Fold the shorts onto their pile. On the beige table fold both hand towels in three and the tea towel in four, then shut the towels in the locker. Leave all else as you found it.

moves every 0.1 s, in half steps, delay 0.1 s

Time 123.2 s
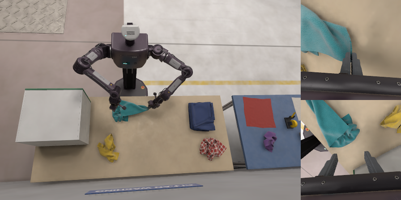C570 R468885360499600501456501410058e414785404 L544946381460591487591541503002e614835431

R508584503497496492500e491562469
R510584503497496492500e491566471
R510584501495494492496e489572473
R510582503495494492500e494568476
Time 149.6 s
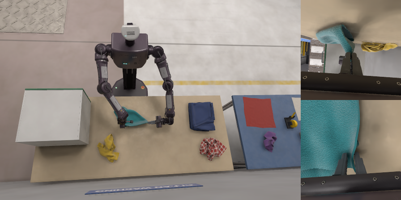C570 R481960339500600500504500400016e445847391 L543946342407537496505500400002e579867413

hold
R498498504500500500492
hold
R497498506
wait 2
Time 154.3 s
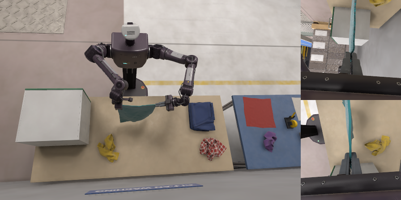C570 R481831347509600500505500400003e436767416 L546827350412547496505500400002e613805435

hold
R497498508 L497496508
R497500508
hold
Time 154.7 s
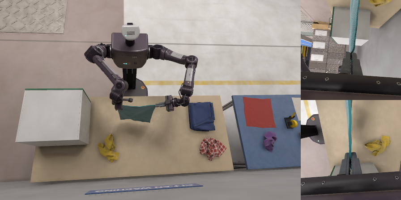C570 R481831347509600500505500400003e436767416 L546827350412547496504500400002e614805435

hold
L496500502
hold
R496498504
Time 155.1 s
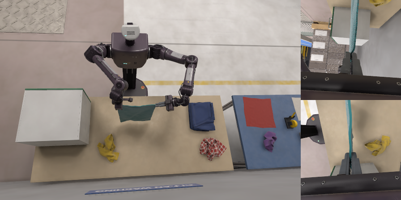C570 R481831347509600500505500400003e436767416 L546827350412547496504500400002e614805435

hold
hold
hold
hold
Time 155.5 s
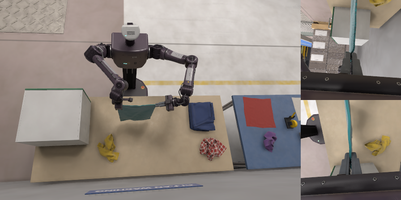C570 R481831348509600500505500400003e435767416 L546827350412547496505500400002e614805435

hold
hold
hold
hold
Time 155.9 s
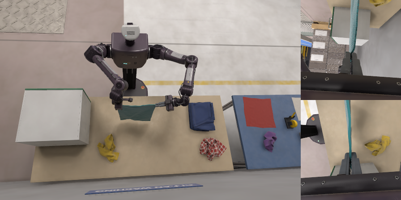C570 R481831347509600500505500400003e436767416 L546827350412547496505500400002e614805435

hold
hold
hold
hold
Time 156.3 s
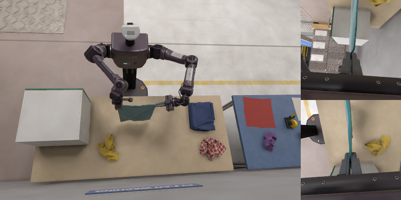C570 R481831348509600500505500400003e435767416 L546827350412547496505500400002e614805435

hold
hold
hold
hold
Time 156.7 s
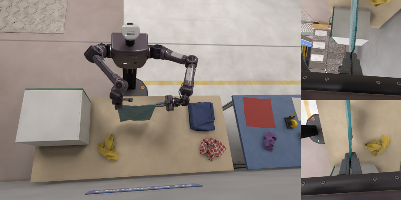C570 R481831347509600500505500400003e435767416 L546827350412547496505500400002e614805435

hold
hold
hold
hold
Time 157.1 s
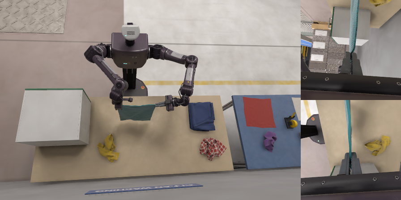C570 R481831348509600500505500400003e435767416 L546827350412547496505500400002e614805435

hold
hold
hold
hold
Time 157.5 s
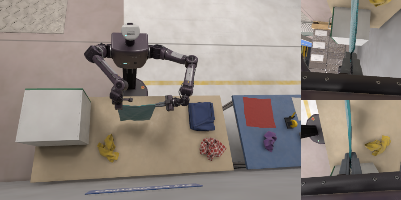C570 R481831347509600500505500400003e435767416 L546827350412547496505500400002e614805435

hold
hold
hold
hold
